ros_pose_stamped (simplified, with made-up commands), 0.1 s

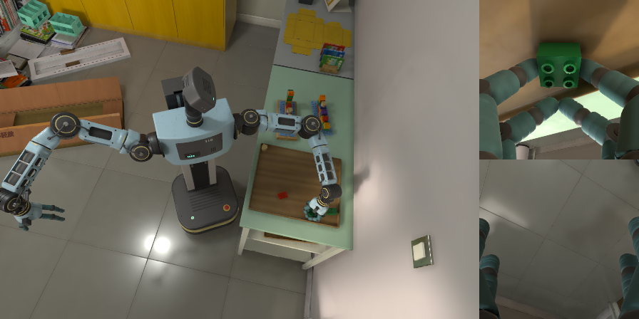R 216 -671 228, 0 0 -100, 0 100 0, 112, tips 19 -66 131, 19 66 131, -19 66 131, -19 -66 131. L 476 447 26, 11 -21 -97, 87 49 -1, 26, tips 19 21 130, 19 -21 130, -19 -8 126, -19 7 126. Base. Camera 747 -87 1358, -44 19 -88, 31 95 5
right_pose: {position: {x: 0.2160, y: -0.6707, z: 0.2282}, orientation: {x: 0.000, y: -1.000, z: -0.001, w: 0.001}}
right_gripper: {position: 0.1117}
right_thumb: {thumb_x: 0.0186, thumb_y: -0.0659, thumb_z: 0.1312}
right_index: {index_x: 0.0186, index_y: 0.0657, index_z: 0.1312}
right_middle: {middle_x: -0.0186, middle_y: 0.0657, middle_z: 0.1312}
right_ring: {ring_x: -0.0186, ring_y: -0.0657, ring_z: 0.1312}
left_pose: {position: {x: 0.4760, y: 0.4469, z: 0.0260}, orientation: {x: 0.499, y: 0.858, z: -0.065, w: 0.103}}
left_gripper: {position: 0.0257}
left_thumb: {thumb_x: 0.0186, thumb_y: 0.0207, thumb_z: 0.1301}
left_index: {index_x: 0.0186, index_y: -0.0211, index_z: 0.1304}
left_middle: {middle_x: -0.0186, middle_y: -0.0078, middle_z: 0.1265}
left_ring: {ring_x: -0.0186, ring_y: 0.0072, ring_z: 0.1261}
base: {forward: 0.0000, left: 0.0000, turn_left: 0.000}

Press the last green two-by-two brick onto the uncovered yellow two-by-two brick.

right_pose: {position: {x: 0.2159, y: -0.6708, z: 0.2282}, orientation: {x: 0.000, y: -1.000, z: -0.001, w: 0.001}}
left_pose: {position: {x: 0.4759, y: 0.4470, z: 0.0325}, orientation: {x: 0.498, y: 0.858, z: -0.065, w: 0.104}}
left_gripper: {position: 0.0100}
left_thumb: {thumb_x: 0.0186, thumb_y: -0.0003, thumb_z: 0.1211}
left_index: {index_x: 0.0186, index_y: 0.0129, index_z: 0.1134}
left_middle: {middle_x: -0.0186, middle_y: 0.0112, middle_z: 0.1155}
left_ring: {ring_x: -0.0186, ring_y: -0.0118, ring_z: 0.1151}
base: {forward: -0.0001, left: 0.0000, turn_left: 0.000}
